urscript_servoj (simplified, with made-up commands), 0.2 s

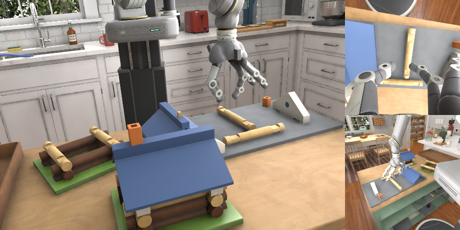R joints -46 41 -8 112 5 32 -92, 439 321 114, -1 2 -100, -37 93 2, 34, tips 0 -30 176, 30 122 159, 0 27 178, -30 125 157. Torso joints 867. Base. Camera 1346 147 410, -93 -1 -36, 2 100 -7
servoj([-0.8087, 0.7094, -0.1396, 1.9597, 0.0938, 0.5667, -1.6064])
rq_move(198)
set_thumb([0.000, -0.030, 0.176])
set_index([0.030, 0.122, 0.159])
set_middle([0.000, 0.027, 0.178])
set_ring([-0.030, 0.125, 0.157])
set_torso([0.867])
set_base([0.000, 0.000, 0.0000])

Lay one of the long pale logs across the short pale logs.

servoj([-0.8458, 0.7855, -0.1279, 1.9147, 0.1179, 0.5286, -1.5423])
set_thumb([0.000, -0.029, 0.176])
set_index([0.030, 0.125, 0.157])
set_base([0.000, 0.000, 0.0005])
